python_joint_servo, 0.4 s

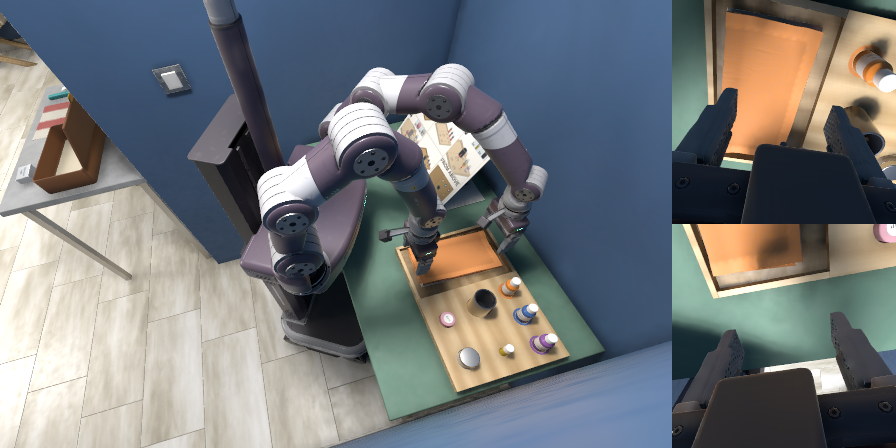R joints -30 5 37 113 0 24 -2, 317 -41 178, 1 1 -100, 52 -85 0, 80. L joints -14 36 24 73 -1 46 46, 520 79 173, 1 1 -100, 52 -85 0, 80. Torso joints 759. Base. Camera 276 -470 973, -21 51 -84, 96 27 -7
right.servo_j([-0.523, 0.089, 0.651, 1.974, 0.004, 0.410, -0.029])
right.gripper.move(0.080)
left.servo_j([-0.241, 0.635, 0.415, 1.279, -0.012, 0.806, 0.798])
left.gripper.move(0.080)
torso.move(0.759)
base.move(0.000, 0.000, 0.000)

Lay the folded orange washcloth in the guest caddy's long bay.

right.servo_j([-0.527, 0.084, 0.652, 1.979, 0.005, 0.409, -0.027])
left.servo_j([-0.242, 0.629, 0.416, 1.284, -0.012, 0.806, 0.799])
